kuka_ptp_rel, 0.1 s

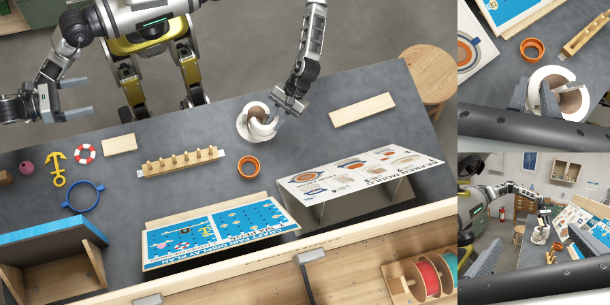R joints 22 44 35 118 -44 93 -46, 296 -260 342, 13 99 -7, 92 -9 38, 110. L joints 114 66 -119 101 -57 47 -41, 498 234 130, 32 -57 -76, -88 -48 -1, 22. Torso joints 389. Base. Camera 971 -182 1662, -27 15 -95, 39 92 4

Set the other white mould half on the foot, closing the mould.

L: PTP_REL {A1 -0.20, A2 -0.55, A3 0.11, A4 0.42, A5 -0.08, A6 0.02, A7 0.03}
L: GRIP(13.6)
